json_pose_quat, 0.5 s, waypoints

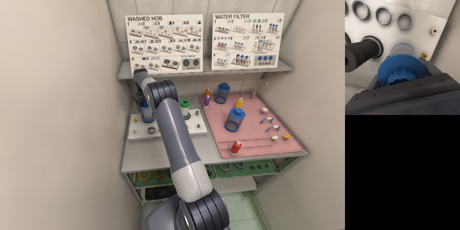R 695 -18 145, 0 0 -100, -20 98 0, 92. Base. Camera 16 119 738, 64 -30 -70, -43 -90 0
{"arm": {"position": [0.695, -0.018, 0.145], "rotation": [0.000, 0.098, -0.995, 0.000], "gripper": 0.092}, "base": [0.000, 0.000, 0.000]}

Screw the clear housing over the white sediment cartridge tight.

{"arm": {"rotation": [0.001, 0.120, -0.993, 0.000], "gripper": 0.104}, "base": [0.000, -0.001, 0.000]}
